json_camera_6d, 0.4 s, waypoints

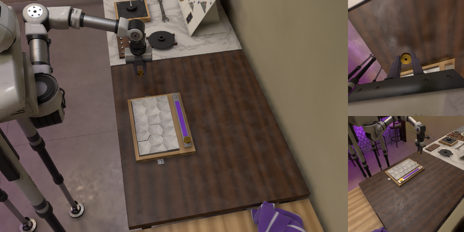R -146 -193 1512, 0 62 79, 100 -6 5, 26. Base. Camera 1154, 0 -62 -78
{"arm": {"position": [-0.146, -0.193, 1.512], "rotation": [-0.081, -0.784, 0.616, 0.997, -0.064, 0.051], "gripper": 0.026}, "base": [0.000, 0.000, 0.000]}

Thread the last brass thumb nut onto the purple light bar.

{"arm": {"position": [-0.047, -0.141, 1.472], "rotation": [-0.570, -0.643, 0.512, 0.822, -0.444, 0.358], "gripper": 0.001}, "base": [0.000, 0.000, 0.000]}
